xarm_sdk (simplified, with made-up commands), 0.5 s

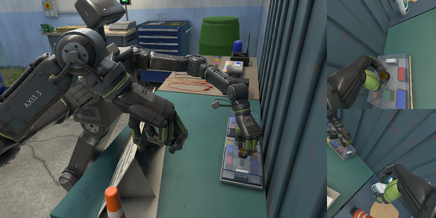R 404 -420 382, 0 0 -100, 97 26 0, 46, tips 15 16 124, 24 77 126, 6 77 125, -10 40 66, -21 39 59. L 594 -19 93, -1 1 -100, -57 82 1, 18, tips 16 -31 124, 24 -65 125, 6 -64 125, -10 -41 57, -22 -41 52. Base. Camera 543 -759 660, -30 83 -48, 95 31 -5
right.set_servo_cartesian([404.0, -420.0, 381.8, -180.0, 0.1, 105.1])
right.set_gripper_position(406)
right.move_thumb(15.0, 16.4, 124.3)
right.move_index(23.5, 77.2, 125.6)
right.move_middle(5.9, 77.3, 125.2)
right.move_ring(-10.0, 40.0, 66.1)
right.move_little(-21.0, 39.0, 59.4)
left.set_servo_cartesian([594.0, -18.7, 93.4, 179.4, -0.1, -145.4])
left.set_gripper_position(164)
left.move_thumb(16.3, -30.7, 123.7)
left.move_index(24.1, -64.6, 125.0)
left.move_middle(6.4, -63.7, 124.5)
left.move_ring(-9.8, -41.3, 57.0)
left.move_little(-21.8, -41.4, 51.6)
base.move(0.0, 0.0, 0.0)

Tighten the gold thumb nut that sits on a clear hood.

right.set_servo_cartesian([403.6, -419.8, 382.2, -180.1, 0.2, 105.1])
right.move_thumb(15.1, 15.6, 124.3)
right.move_index(23.6, 77.3, 125.6)
right.move_ring(-10.1, 40.3, 65.8)
right.move_little(-20.7, 39.0, 59.6)
left.set_servo_cartesian([595.4, -19.4, 95.3, 180.0, 0.1, -182.7])
left.set_gripper_position(30)
left.move_thumb(17.6, -52.7, 115.1)
left.move_index(21.9, -51.6, 120.8)
left.move_middle(6.0, -53.6, 120.5)
left.move_ring(-10.3, -42.1, 55.9)
left.move_little(-21.6, -41.7, 50.7)
base.move(0.0, 0.1, 0.0)
